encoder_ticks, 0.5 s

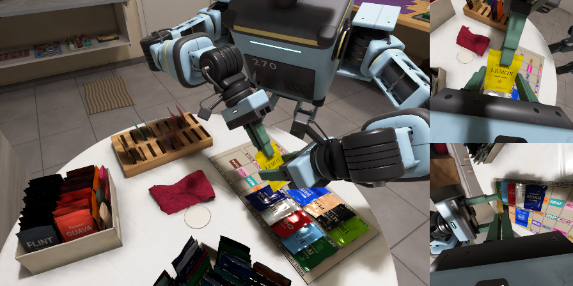R joints 123 8 -75 82 85 -59 91, 582 147 182, 20 67 -71, -22 -68 -70, 5. L joints 116 39 -65 71 121 -93 -71, 592 179 160, -23 -68 -70, -95 31 1, 63. Torso joints 255. Base. Camera 991 267 570, -64 -39 -66, -52 85 0
3444,2139,1197,2982,3011,1372,3080,5,3369,2490,1304,2859,3427,992,1235,63,255,0,0,2048

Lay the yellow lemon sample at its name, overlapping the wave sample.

3444,2139,1197,2982,3011,1372,3080,19,3369,2489,1304,2859,3427,991,1234,60,255,0,0,2048
